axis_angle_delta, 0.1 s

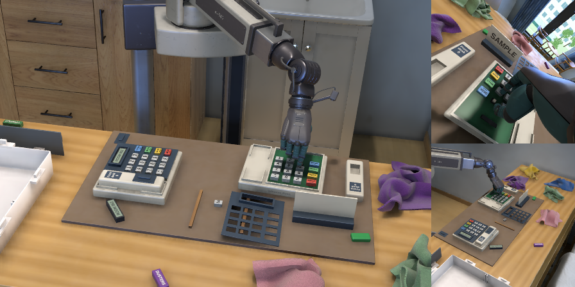R 606 235 67, -11 4 -99, 95 -29 -12, 10, tips 15 27 122, 15 68 122, 6 36 87, -8 31 78, -18 32 70. Base. Camera 1986 -190 1025, -83 12 -54, 12 99 3

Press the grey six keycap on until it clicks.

position: 0.0 0.0 1.2; rotation: 0.18 0.98 -0.03 0.6; gripper: 1.1; thumb: 0.0 0.0 0.0; index: 0.0 0.3 0.1; middle: 0.0 0.0 0.0; ring: 0.0 0.0 0.0; little: 0.0 0.0 0.0
base: 0.0 0.0 0.0
